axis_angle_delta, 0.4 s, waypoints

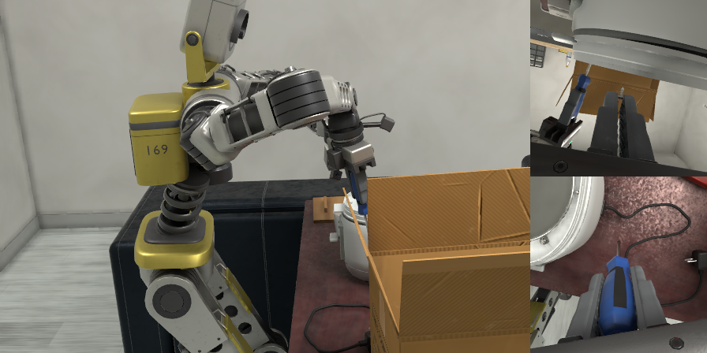R 341 -168 253, 18 6 -98, 32 -95 0, 24. L 375 49 211, 15 -95 -27, 99 15 0, 4. Base. Camera 128 -1618 817, 1 94 -33, 100 -4 -7

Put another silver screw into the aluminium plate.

right position: 0.0 0.2 -0.3; rotation: 0.04 -0.59 0.81 0.5; gripper: 0.0
left position: 0.0 0.0 -0.8; rotation: 0.88 -0.08 -0.47 0.1; gripper: 0.0
base: 0.0 0.0 0.0
